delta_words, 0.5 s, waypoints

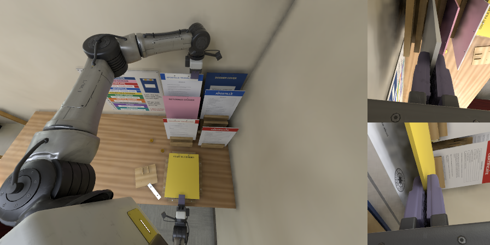R -12 885 -50, 5 7 100, 0 -100 7, 2. L 54 431 495, 0 100 -2, -5 -2 -100, 4. Base. Head 42 62. Camera 951, 0 88 47, 100 0 0

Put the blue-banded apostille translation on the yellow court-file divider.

R near 4 tipnear 1 open 18 L up 119 near 6 tipaway 3 close 4 B500500500
